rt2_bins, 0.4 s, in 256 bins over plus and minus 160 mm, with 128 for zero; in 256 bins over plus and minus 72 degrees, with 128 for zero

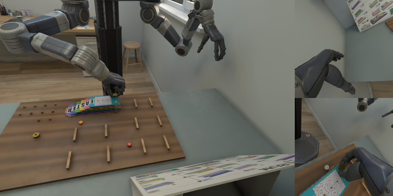R 435 -143 872, 0 0 -100, -23 97 0, 16, tips 15 32 125, 24 61 126, 7 64 126, -10 40 66, -21 39 59. L 495 337 1033, 4 1 -100, -99 -10 -4, 96, tips 15 12 123, 21 -106 124, 4 -106 125, -13 -107 122, -28 -104 102. Base. Camera 1000 -305 1311, -67 41 -62, 47 88 8

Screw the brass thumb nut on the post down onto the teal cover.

0 127 128 128 128 128 68 255 129 135 125 128 126 126 128 123 127 128 128 125 129 128 125 128 128 128 128 128 128 0 128 128 128 128 128 128 128 128 128 128 128 128 128 128 128 128 128 128
